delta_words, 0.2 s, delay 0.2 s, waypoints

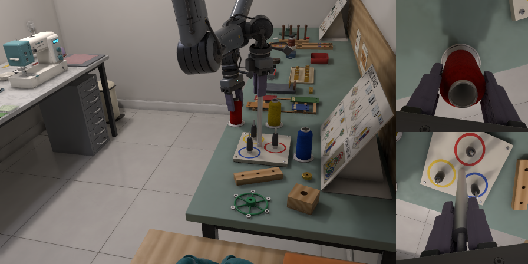R 176 459 1134, 0 100 0, 26 0 -96, 19. L 114 607 1359, 11 99 -10, -68 0 -74, 49. Base. Camera 688, -3 47 88, 100 7 0

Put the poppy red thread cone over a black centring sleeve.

R right 0 tipaway 0 open 19 L right 0 tipaway 0 close 7 B500500500
